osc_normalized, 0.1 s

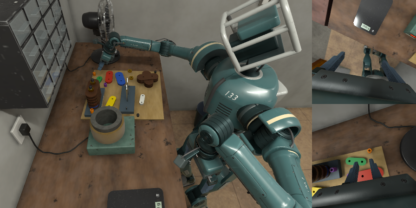R 539 -588 1000, 47 -12 -88, -26 -97 -1, 32. L 329 248 1178, 0 -1 -100, 0 -100 1, 110. Base. Camera 562 462 1747, -25 -64 -72, -95 30 6

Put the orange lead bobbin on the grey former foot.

[0.077, -0.057, -0.054, -0.004, -0.010, 0.000, 0.43, 0.000, 0.000, 0.000, 0.000, 0.000, 0.000, -1.00, 0.000, 0.000, 0.000]
